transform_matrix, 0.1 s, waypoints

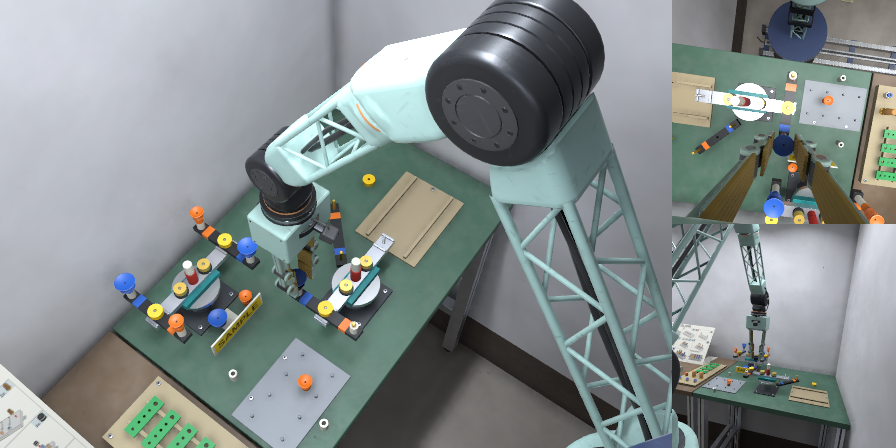R 688 -16 175, -1 0 -100, -1 100 0, 38. Base. Camera 240 432 1312, 34 -43 -84, -80 -60 -1
matrix: -1.000 -0.009 -0.007 0.688 -0.009 1.000 0.004 -0.016 0.007 0.004 -1.000 0.175; gripper: 0.038
base: 0.000 0.000 0.000

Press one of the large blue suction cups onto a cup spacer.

matrix: -1.000 -0.009 -0.005 0.688 -0.009 1.000 0.003 -0.017 0.005 0.003 -1.000 0.172; gripper: 0.036
base: 0.000 0.000 0.001
